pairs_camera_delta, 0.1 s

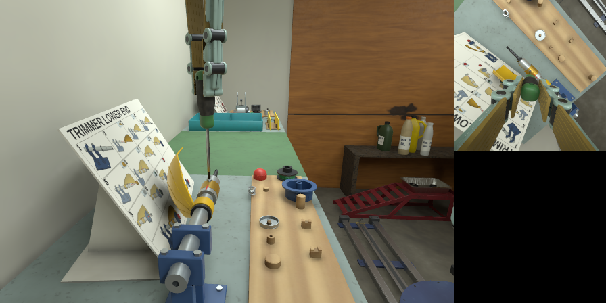R -37 -124 505, 1 96 29, 53 24 -81, 31. Base. Camera 347, -1 -96 -28

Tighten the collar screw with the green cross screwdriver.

position x=+1 y=-5 z=-1 rotation rx=-0.8 ry=-14.0 rz=-3.9 grip=-9 | base forward=+0 left=+0 turn_left=+0.0
